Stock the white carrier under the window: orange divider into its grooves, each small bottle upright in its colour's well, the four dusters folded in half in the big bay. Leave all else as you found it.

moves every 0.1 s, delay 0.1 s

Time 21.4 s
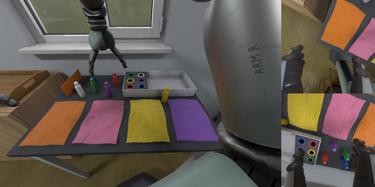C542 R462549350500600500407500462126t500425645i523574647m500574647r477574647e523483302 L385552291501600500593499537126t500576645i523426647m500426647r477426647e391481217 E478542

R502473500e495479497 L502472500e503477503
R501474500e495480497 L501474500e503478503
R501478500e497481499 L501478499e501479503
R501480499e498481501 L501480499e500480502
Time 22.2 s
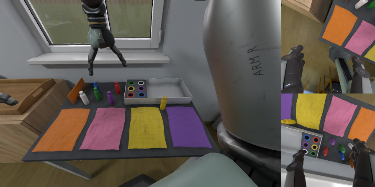C542 R462548350500600500407500462126t500425645i523574647m500574647r477574647e522482301 L385550292501600500593499537126t500576645i523426647m500426647r477426647e392481217 E478542

R501478499e497480500 L501477499e500479502
R501478499e498480501 L501478499e500479502
R502479499e499481502 L502479499e500479502
R502480500e499481503 L502480500e499480502
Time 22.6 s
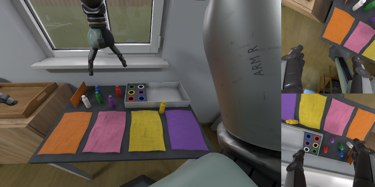C542 R462548350500600500407500462126t500425645i523574647m500574647r477574647e522482301 L385550291501600500593499537126t500576645i523426647m500426647r477426647e392480217 E478542

R502485500e502482505 L502485500e496482502
R502491499e502489504 L501491500e497489502
L501496499
R501500499
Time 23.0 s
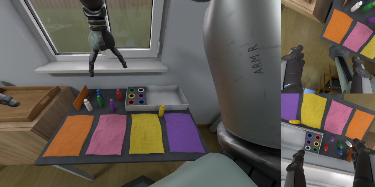C542 R462550350500600500407500462126t500425645i523574647m500574647r477574647e523484302 L385552292501600500593499537126t500576645i523426647m500426647r477426647e391483217 E478542

hold
hold
hold
B500500497
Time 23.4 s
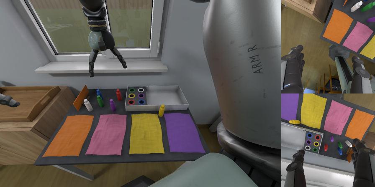C542 R462550350500600500407500462126t500425645i523574647m500574647r477574647e523484302 L385552291501600500593499537126t500576645i523426647m500426647r477426647e391482217 E478542

B501499485
B503499469
B505498453
B506498441
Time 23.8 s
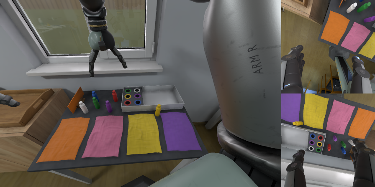C542 R462550351500600500407500462126t500425645i523574647m500574647r477574647e523484303 L385552292501600501593499537126t500576645i523426647m500426647r477426647e391482218 E478542

B506497436
B506497435
R502498497 B505497439
B504498448
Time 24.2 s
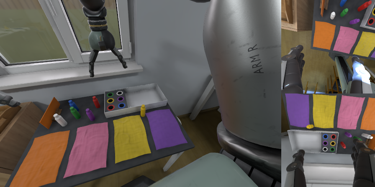C542 R462550350500600500407500462126t500425645i523574647m500574647r477574647e523484302 L385552291501600500593499537126t500576645i523426647m500426647r477426647e391482217 E478542

B503499461
B502500478
hold
hold
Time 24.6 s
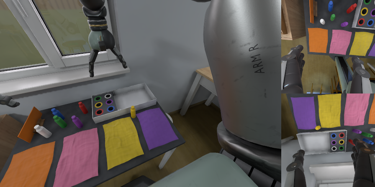C542 R462550350500600500407500462126t500425645i523574647m500574647r477574647e523484302 L385552291501600500593499537126t500576645i523426647m500426647r477426647e391482217 E478542

hold
hold
hold
E501500
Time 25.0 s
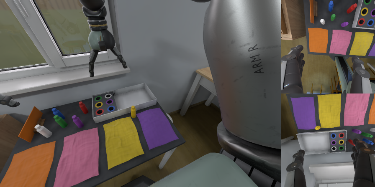C542 R462550350500600500407500462126t500425645i523574647m500574647r477574647e523484302 L385552291501600500593499537126t500576645i523426647m500426647r477426647e391482217 E478542

E517503
E545510
E575516
E591520
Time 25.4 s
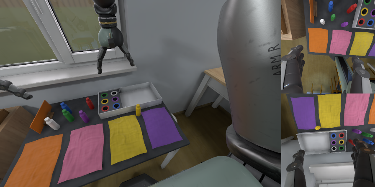C544 R481549355500600500403500476126t500425645i523574647m500574647r477574647e534483298 L396551308501600500597499523126t500576645i523426647m500426647r477426647e390482234 E487544

E587519
E561514
hold
hold
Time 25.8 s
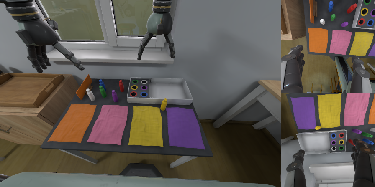C548 R519548356500600500400500507126t500425645i523574647m500574647r477574647e552482285 L424550336501600500600499493126t500576645i523426647m500426647r477426647e396480267 E504548

hold
hold
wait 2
L500500499500499500500
R502500498 L500500500500498500500
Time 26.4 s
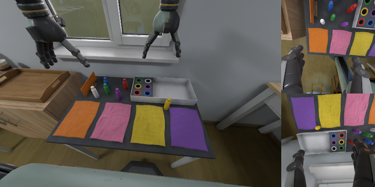C548 R520548355500600500400500508126t500425645i523574647m500574647r477574647e553482285 L425550337501600500600499492126t500576645i523426647m500426647r477426647e397480269 E505548

R503501497e502498498 L500501501500496500500t500496502i500502501m500502501r500502501
R504502497t500501500i500499500m500499500r500499500e504497496 L499502502501493500500t500498500i500502500m500502500r500502500
R505501497501500500500t500503502i500498501m500498501r500498501 L498503503501491500500t500497501
R505502496t500501500i500499500m500499500r500499500 L497504504500489499500t500491503i500504502m500504502r500504502
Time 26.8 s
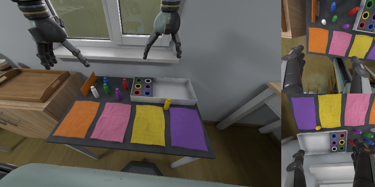C548 R522548355500600500400500508126t500425645i523573647m500573647r477573647e555481283 L424551339501600501600499501126t500573646i523428647m500428647r477428647e396481270 E505548

R506503496t500502501i500499500m500499500r500499500 L496506506500486499500t500499500i500501500m500501500r500501500
R506504496t500507502i500497501m500497501r500497501 L495507507501484500500t500498501i500502501m500502501r500502501
R507505495501500500500t500501499i500498499m500498499r500498499 L495507507501482500500t500489503i500507502m500507502r500507502
R509505494t500503501i500498501m500498501r500498501 L495507507501481499500t500501498i500500499m500500499r500500499
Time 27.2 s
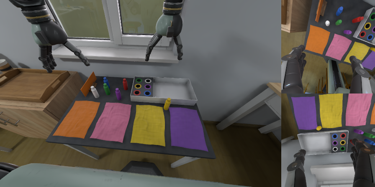C548 R524550353500600501400500508123t500430647i523570647m500570647r477570647e560480283 L422554342502600501597498525120t500569647i523431648m500431648r477431648e394484272 E505548

R510505493501500500500t500512503i500493502m500493502r500493502 L495507507501482499500t500500498i500501499m500501499r500501499
R510506493501500500500t500499498i500499499m500499499r500499499 L495507508501482500500t500503497i500500498m500500498r500500498
R511507493501500500500t500500498i500498499m500498499r500498499 L495508508501482500500t500500498i500502499m500502499r500502499
R512507493501500500500t500500499i500501499m500501499r500501499 L495508508501482499500t500498499i500503499m500503499r500503499
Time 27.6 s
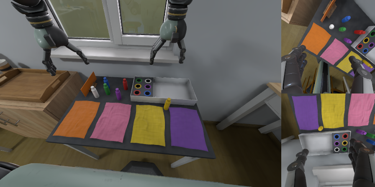C548 R528553351500600503400500508116t500433647i523567647m500567647r477567647e568480282 L419558346503600503586496551117t500568646i523433647m500433647r477433647e391487275 E505548

R512507493501500500500t500515503i500493502m500493502r500493502 L495508508501481499500t500496500i500504500m500504500r500504500
R512507492501500500500t500500499i500499500m500499500r500499500 L495508508501481500500t500497500i500504500m500504500r500504500
R512507492502500500500t500500498 L495507508501482500500t500497500i500505500m500505500r500505500e499505506
R512507493t500501500i500500499m500500499r500500499 L495507508501482499500e499504505
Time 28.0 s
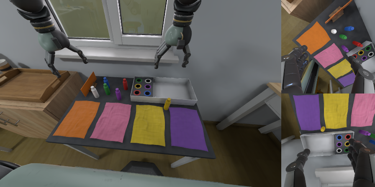C548 R533556348501600505400500508110t500437647i523564648m500564648r477564648e576481280 L417562350503600504568495573108t500564645i523438647m500438647r477438647e390490278 E505548

R513507492t500496498i500502499m500502499r500502499 L495507508502481499500t500498500i500504500m500504500r500504500
R512508492501500500500t500500499i500498499m500498499r500498499 L494508508501481500500t500496500i500505500m500505500r500505500
R512508492t500502498i500497499m500497499r500497499 L494508507501482500500t500493500
R512507493501500500500 L495508508501482499500t500496500i500505500m500505500r500505500
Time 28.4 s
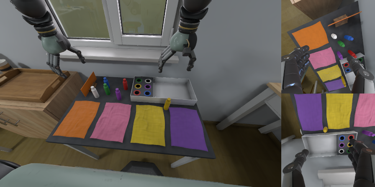C548 R538560346501600506400500508109t500436645i523563647m500563647r477563647e583482279 L414566354502600506545493589099t500560646i523443647m500443647r477443647e388493280 E505548

R512507493502500500500t500503500i500495500m500495500r500495500 L495508508501481499500i500505500m500505500r500505500
R512507492t500502500i500495500m500495500r500495500 L495507508501481500500t500497499i500505500m500505500r500505500
R512507492501500500500t500502500 L495507507501482500500i500505500m500505500r500505500
R512507493i500496500m500496500r500496500 L495508508501482499500t500495499i500505500m500505500r500505500
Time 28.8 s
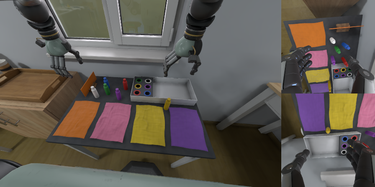C548 R543564343501600508400500508101t500439645i523558647m500558647r477558647e590484277 L411569358501600508518492598090t500557645i523449647m500449647r477449647e387496283 E505548

R511508493501500500500t500503500i500497500m500497500r500497500 L495509509501482499500i500504500m500504500r500504500
R511508493t500503500i500496500m500496500r500496500 L494510510501482499500t500496500i500505500m500505500r500505500
R512507493501500500500t500503500 L495512511501482498500t500496500
R512507492502500500500t500504500i500496500m500496500r500496500 L496513511501482498500t500495500i500504500m500504500r500504500e501508509
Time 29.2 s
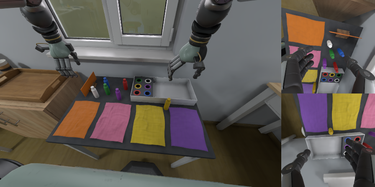C548 R548567341501600509400500508094t500442645i523554646m500554646r477554646e596485275 L408574363501600509490491599081t500553645i523454647m500454647r477454647e387500287 E505548

R512507492t500504500e510502493 L495514512501482498500t500495500i500503500m500503500r500503500e502508509
R512507492501501500500t500504500i500496500m500496500r500496500 L495514512501482498500t500495500i500504500m500504500r500504500e501509510
R511507493t500504500 L495514513502482497500t500496500e500511511
R512508493501500500500t500504500i500496500m500496500r500496500 L495514513502482497500t500496500i500504500m500504500r500504500
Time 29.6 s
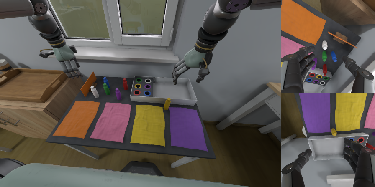C548 R552571338501599511400500509087t500446645i523550646m500550646r477550646e601487272 L406581369502599511463491592073t500548645i523457647m500457647r477457647e386504290 E505548

R512508493 L495515513501481498500t500496500
R512507492501500500500t500504500i500496500m500496500r500496500 L496514512501482498500t500496500i500504500m500504500r500504500
R512507492502500500500 L495514512501482498500t500495500
R512507492t500503500i500496500m500496500r500496500 L495514512501482497500t500495500i500504500m500504500r500504500
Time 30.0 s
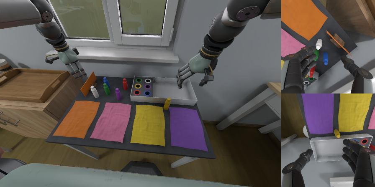C548 R557574335501599514400499509079t500449645i523547646m500547646r477547646e606489269 L403587375503599512438492578065t500544645i523461647m500461647r477461647e387508294 E505548

R511507492501500500500t500503500 L495514512501481497500t500495500
R511507493501500499500t500503500i500497500m500497500r500497500e511508499 L495514513501482498500t500495500i500504500m500504500r500504500
R511507494t500504500 L495514513501482498500t500495500
R510507494501500500500t500504500i500497500m500497500r500497500 L496514512501482498500t500495500i500504500m500504500r500504500
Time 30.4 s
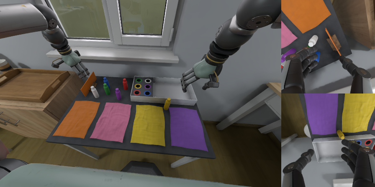C548 R562577333501599515400500509074t500452645i523544646m500544646r477544646e612492267 L401594381503599514419494558056t500539645i523465647m500465647r477465647e388514299 E505548

R509506493t500504500 L496515512502481498500t500495500
R508505494501500500500t500504500i500497500m500497500r500497500 L495514512502482498500t500493499i500504499m500504499r500504499
R507504495 L495513512501483497500t500483496i500509498m500509498r500509498
R506503496501500500500t500509499i500495500m500495500r500495500 L496513511501483497500t500498500i500503500m500503500r500503500
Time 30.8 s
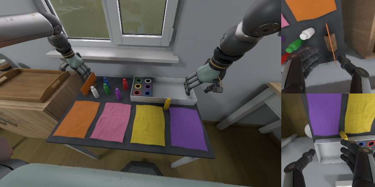C548 R566580331501599516400500509067t500456645i523541646m500541646r477541646e616495265 L398601387502599516406497533044t500531644i523469646m500469646r477469646e389519303 E505548

R506503496t500502500i500499500m500499500r500499500 L496512509501486498500t500500501i500500501m500500501r500500501
R505503496t500504500i500498500m500498500r500498500 L497509508501488499500t500498501i500502501m500502501r500502501
R504502497t500499500i500501500m500501500r500501500 L498507506501490499500t500501501i500501500m500501500r500501500
R503501497 L498505504501492499500t500498500
